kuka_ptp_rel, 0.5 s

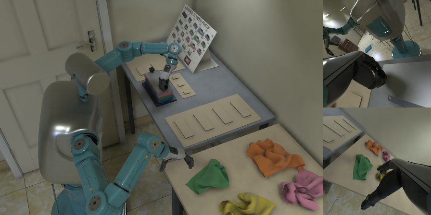R joints 125 84 -77 123 86 -87 39, 474 -370 194, 0 0 -100, 100 0 0, 96, tips 15 -12 123, 21 106 124, 4 106 125. L joints 116 38 -93 62 133 -103 -98, 557 246 113, 0 -1 -100, 62 78 -1, 26, tips 16 -27 124, 24 -68 125, 7 -67 125. Torso joints 159. Base. Camera 273 -1202 1318, 13 72 -68, 98 -20 -2

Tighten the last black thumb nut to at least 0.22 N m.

R: PTP_REL {A1 0.01, A2 -0.05, A3 0.01, A4 0.02, A5 -0.01, A6 -0.04, A7 0.06}
L: PTP_REL {A1 0.07, A2 2.43, A3 0.39, A4 2.97, A5 0.02, A6 4.01, A7 5.71}
L: GRIP(27.7)
L: SET_thumb({thumb_x -0.8, thumb_y 19.6, thumb_z 5.2})
L: SET_index({index_x 1.2, index_y -8.6, index_z 2.0})
L: SET_middle({middle_x 0.0, middle_y -9.4, middle_z 3.1})
